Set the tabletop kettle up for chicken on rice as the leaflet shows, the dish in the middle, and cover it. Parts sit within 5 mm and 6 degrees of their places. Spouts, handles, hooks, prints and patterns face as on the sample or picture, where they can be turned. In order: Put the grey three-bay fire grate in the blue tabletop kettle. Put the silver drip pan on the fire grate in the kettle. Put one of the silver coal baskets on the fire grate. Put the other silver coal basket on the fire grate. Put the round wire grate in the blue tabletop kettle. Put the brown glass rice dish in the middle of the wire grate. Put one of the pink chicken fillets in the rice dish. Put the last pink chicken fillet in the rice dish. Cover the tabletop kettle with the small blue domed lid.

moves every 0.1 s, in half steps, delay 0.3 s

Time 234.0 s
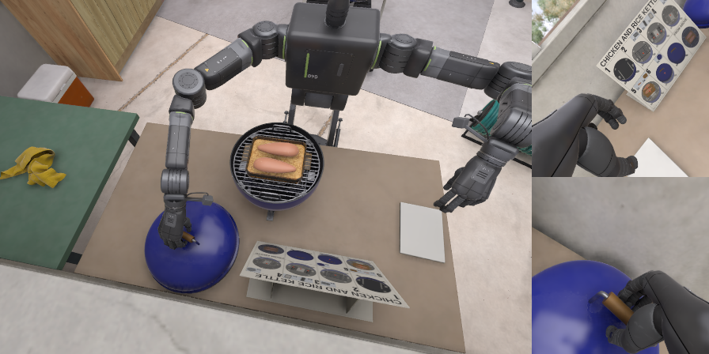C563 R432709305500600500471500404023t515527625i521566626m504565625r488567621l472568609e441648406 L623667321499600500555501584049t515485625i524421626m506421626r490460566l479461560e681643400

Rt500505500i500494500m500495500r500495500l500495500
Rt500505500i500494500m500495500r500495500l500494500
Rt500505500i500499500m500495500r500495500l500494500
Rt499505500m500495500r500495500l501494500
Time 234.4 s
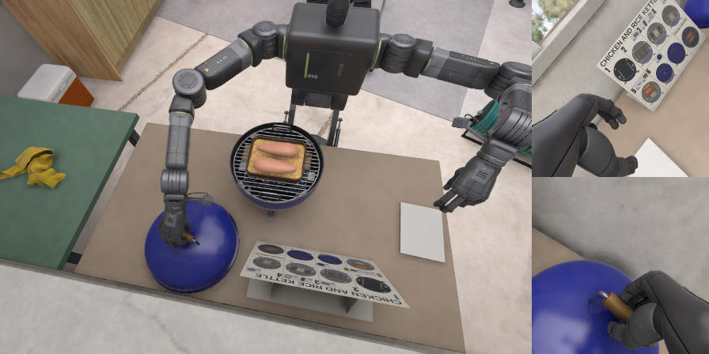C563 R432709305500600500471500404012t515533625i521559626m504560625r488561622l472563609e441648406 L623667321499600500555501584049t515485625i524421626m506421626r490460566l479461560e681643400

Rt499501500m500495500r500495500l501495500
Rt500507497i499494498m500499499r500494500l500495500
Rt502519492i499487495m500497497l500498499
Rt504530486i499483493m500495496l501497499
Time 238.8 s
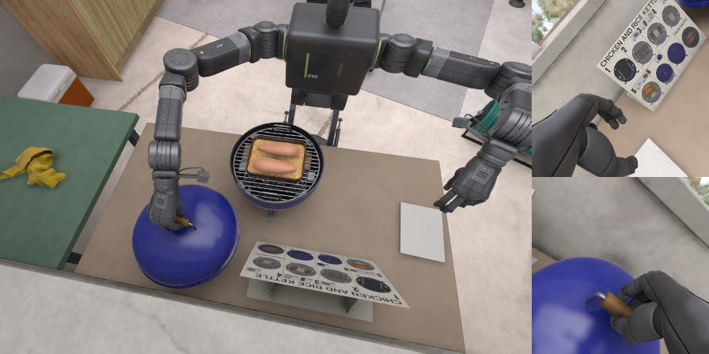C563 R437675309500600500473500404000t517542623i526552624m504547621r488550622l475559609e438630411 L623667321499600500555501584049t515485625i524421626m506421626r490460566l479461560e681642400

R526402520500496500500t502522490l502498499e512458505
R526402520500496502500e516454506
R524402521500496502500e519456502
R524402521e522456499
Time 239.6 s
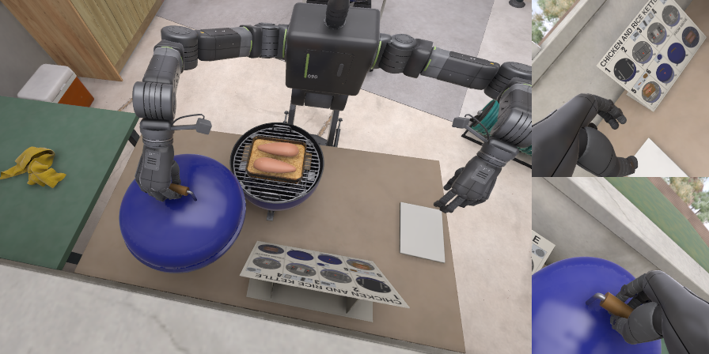C563 R446637316499600500477500403000t517542623i526552624m504547621r488551622l475561608e443614413 L623667321499600500555501584049t515485625i524421626m506421626r490460566l479461560e681643400

R555434546e507468521
R565456556500496500500e493474531
R572476560t504521491i495484493e486482536
R575494564502496500500
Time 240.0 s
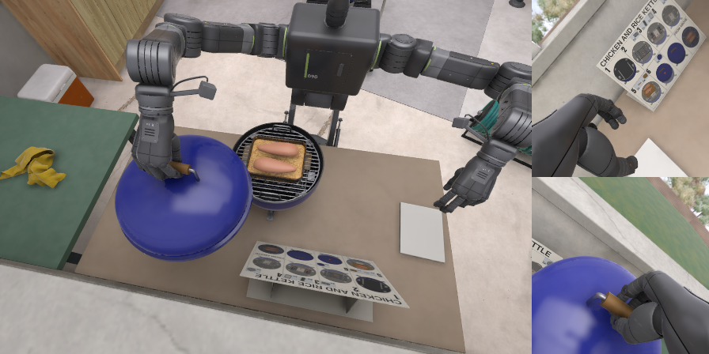C563 R456619323500600501479500402000t516543622i524552624m504547621r488551622l475561608e446606416 L623667320499600500555501584049t515485625i524421626m506421626r490460566l479461560e681643400

R575506564
R575520562i492483492r500495498l502498499
R572530559500498500500
R567540556500496500500e484504520
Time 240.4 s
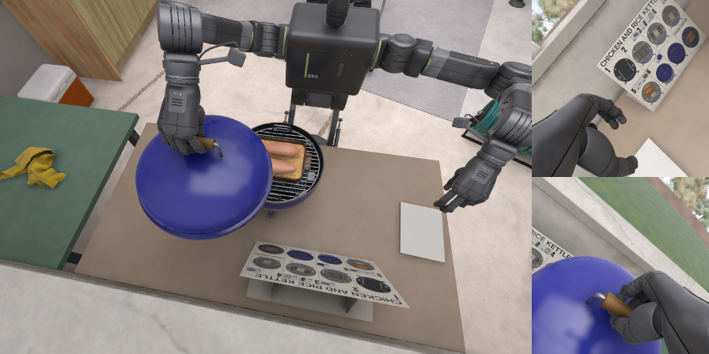C563 R469617334500600501482501402000t518542623i528552624m504547621r488551622l475562608e443604422 L623667321499600500555501584049t515485625i524421626m506421626r490460566l479461560e681643400

R564548552502496500500t506523489r501495497l498504501e488504517
R562554553502496500500e489506513
R562556551e492506508
R560558551500496500500e495504503
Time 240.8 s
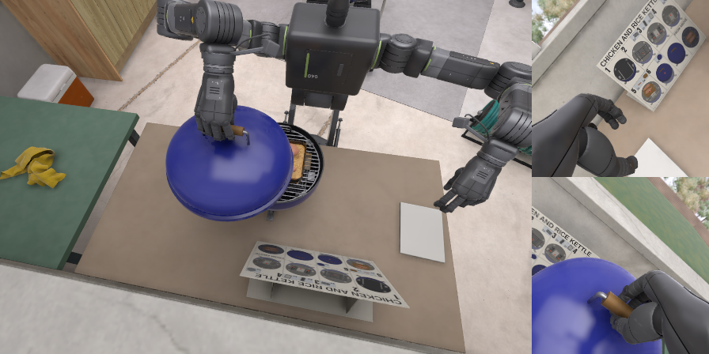C563 R484626347499600501484501401000t517542623i523553624m504547621r488548621l474561608e440605427 L623667321499600500555501584049t515485625i524421626m506421626r490460566l479461560e681643400

R559558549e498502500
R559556549502496500500e503498495
R559558549e508498490
R557560548e511496485
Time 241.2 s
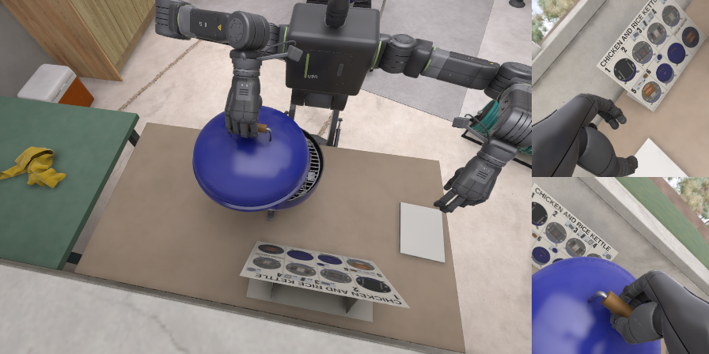C563 R495636356499600501486501401000t517543622i523553624m504547621r488547620l472565609e438606428 L623667321499600500555501584049t515485625i524421626m506421626r490460566l479461560e681643400

R551560541500498500500t504522490i497481491l500499500e512498483
R536552528e508502484
R516542515e503508487
R503522505i500483492l501499500e499506494
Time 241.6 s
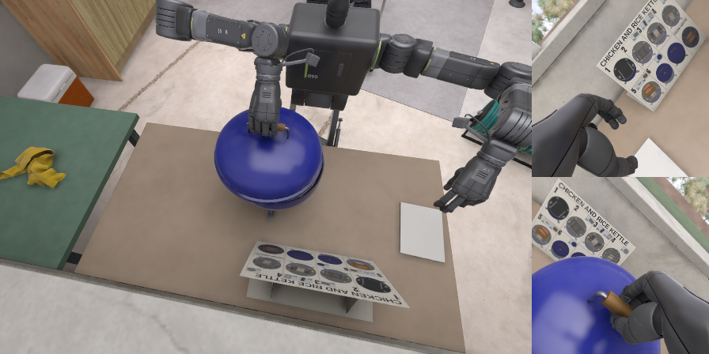C563 R508650366499600501487501401000t517543622i522553624m504547621r488547620l472564609e440605425 L623667321499600500555501584049t515485625i524421626m506421626r490460566l479461560e681643400

Ri501483493e500500498
Rt504521491i499482492
Ri496481491l500499500
Rt503521491
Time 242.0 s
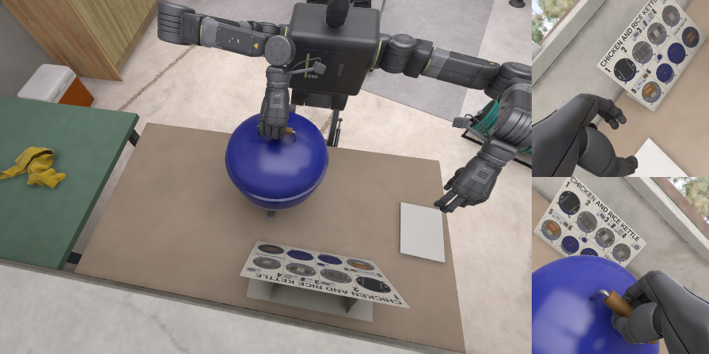C563 R511656368499600501488501401000t518543622i522553624m504547621r488547620l472563609e441606423 L623667321499600500555501584049t515485625i524421626m506421626r490460566l479461560e681643400

hold
hold
R498498500
hold
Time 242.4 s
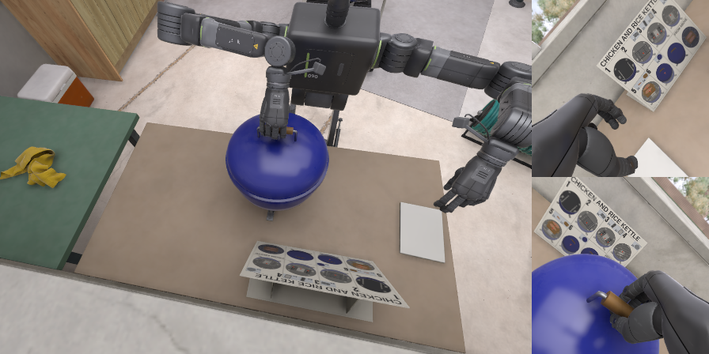C563 R511656368499600502488502401000t517543623i521553625m504547621r488548620l472563609e440606423 L623667321499600500555501584049t515485625i524421626m506421626r490460566l479461560e681642400

R498498500t503521490i498482491r501496498l500499500
hold
hold
R502506510500498500500t501521491i496482491l502498500
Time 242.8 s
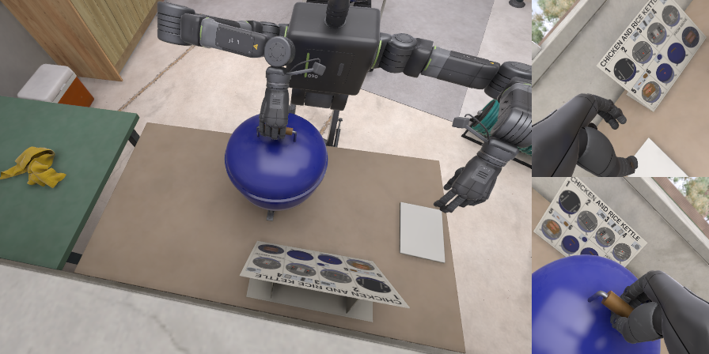C563 R510656368499600502488502401000t517543622i522553624m504547621r488548620l472562609e440607423 L623667321499600500555501584049t515485625i524421626m506421626r490460566l479461560e681642400

R504516516
R503528514
R499532506i498483492
R498530500l499499500
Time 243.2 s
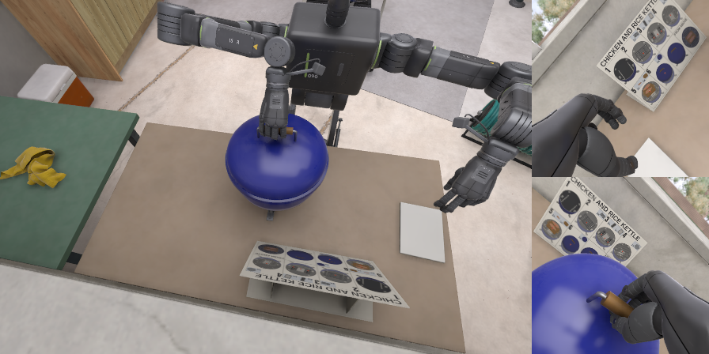C563 R511658369499600502489502401000t516543623i521552624m504547621r488548620l473561609e440607423 L623667321499600500555501584049t515485625i524421626m506421626r490460566l479461560e681642400

R500522498i498482492l501499499
R499518496i496482491l501498499
R499514494
R497508495t502520491i498482491l501499500
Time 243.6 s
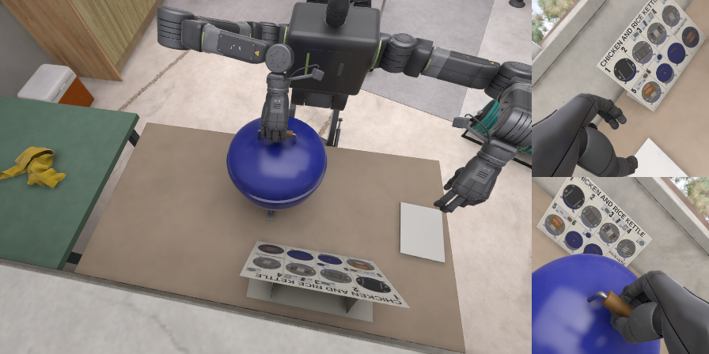C563 R511664370499600502489502401000t517543623i524552624m504547621r488548620l473561609e440610422 L623667321499600500555501584049t515485625i524421626m506421626r490460566l479461560e681642400

Ri500483492l499501500
R498500500
Ri498482491l499500500
R500500502
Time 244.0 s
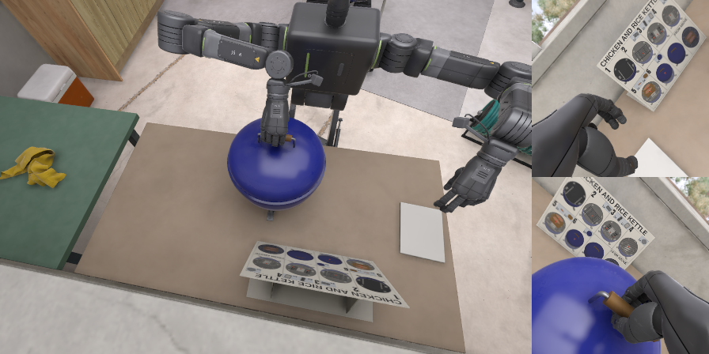C563 R511666368500600502489502401000t516543623i522552624m504547621r488547620l473560609e439611421 L623667321499600500555501584049t515485625i524421626m506421626r490460566l479461560e681642400

R500502502t501511496i498490496r500498499
Rt501500500i502499500r500499500
Rt501499500i502501500m500501500r500501500l500501500
Rt501499500i501501500m500502500r500502500l500503500
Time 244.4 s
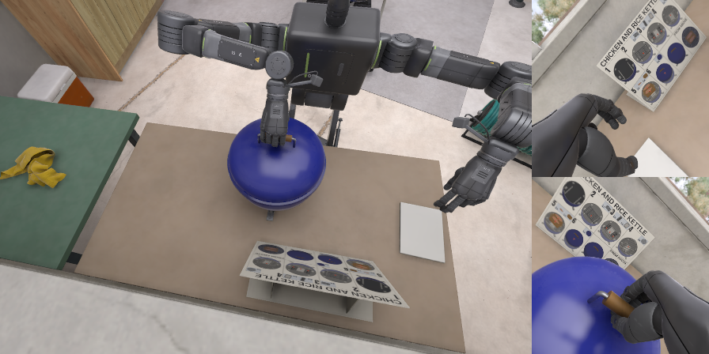C563 R511666368499600502489502401000t515543623i520552624m504547621r488547620l472561609e440611421 L623667321499600500555501584049t515485625i524421626m506421626r490460566l479461560e681642400

Rt500498500i501502500m500503501r500503500l500504500
Rt500497500i501502500m500504501r500503500l500504500
Rt499489501i501510500m500513502r500514501l500508500
Rt499484501i499515500m500518502r500519501l500512501
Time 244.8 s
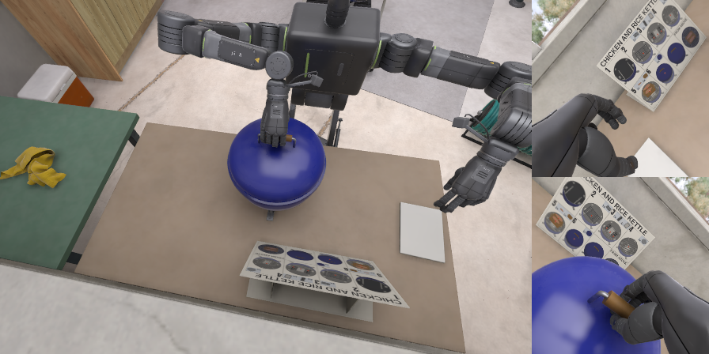C563 R511667369499600502489502401000t517541623i523554625m504548621r488548620l472562609e440611421 L623667321499600500555501584049t515485625i524421626m506421626r490460566l479461560e681642400

Rt499483501i499516501l500514500
Ri498510501m500513502r500510501l501508500
Rm500508501r500508501l501502500
Rt500497500i499502500m500506501l500498500
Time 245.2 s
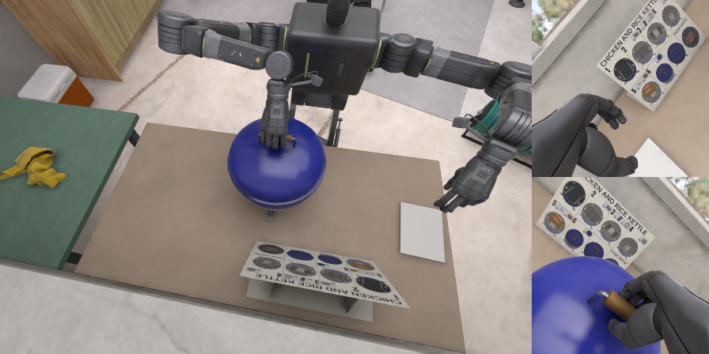C563 R511667369499600502489502401026t516526624i523569625m504565624r488566621l472576610e440611420 L623667321499600500555501584049t515485625i524421626m506421626r490460566l479461560e681642400

Rl500498500
hold
R498496500
R498486500
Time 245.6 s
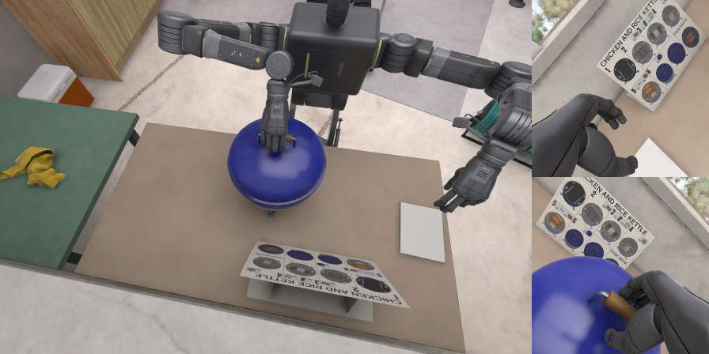C563 R511667369499600502489502401039t515520624i521574625m504574625r488574622l472577609e440611420 L623667321499600500555501584049t515485625i524421626m506421626r490460566l479461560e681642400

R498468500e501482514
R500448502
R495432503
R483422508
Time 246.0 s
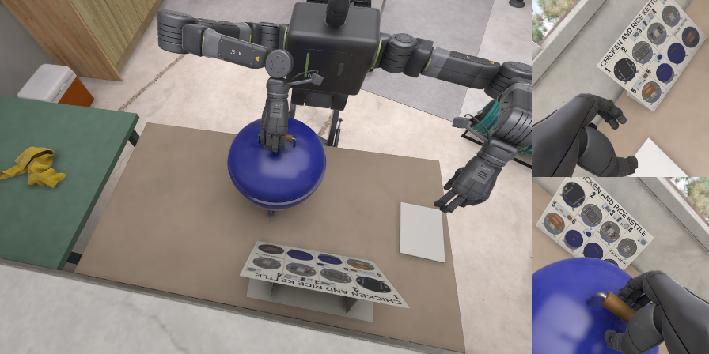C563 R511664368499600502489502401040t515520624i521574625m504574625r488574622l472577609e440609422 L623667321499600500555501584049t515485625i524421626m506421626r490460566l479461560e681643400

R465426517
R443440528
R426456535e455520569
R418466537e456528573
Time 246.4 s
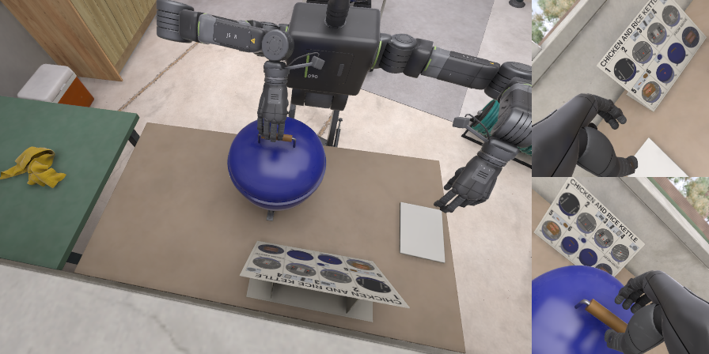C563 R508649370499600502489501401040t515520624i521574625m504574625r488574622l472577609e438606427 L623667321499600500555501584049t515485625i524421626m506421626r490460566l479461560e681643400

R418468537e459532570
R420468536
R430470534
R445480526
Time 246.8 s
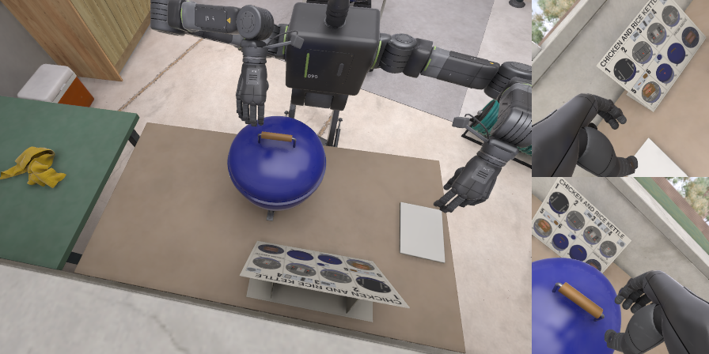C563 R492641377500600502489502401040t515520624i521574625m504574625r488574622l472577609e430611441 L623667321499600500555501584049t515485625i524421626m506421626r490460566l479461560e681643400

R465486515
R485494506
hold
hold
